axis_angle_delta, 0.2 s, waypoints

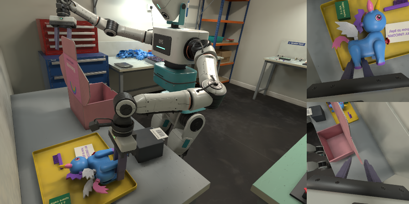R 640 -234 336, 15 34 -93, 92 -40 0, 50. L 527 464 27, 9 1 -100, 5 -100 0, 26. Base. Camera 649 922 519, -42 -81 -42, -90 43 6

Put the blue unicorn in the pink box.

right position: 0.0 0.0 0.0; rotation: 0.85 -0.48 -0.21 0.3
left position: -0.6 -0.2 1.7; rotation: -0.33 -0.34 0.88 0.7; gripper: 0.0
base: -0.1 0.0 0.0
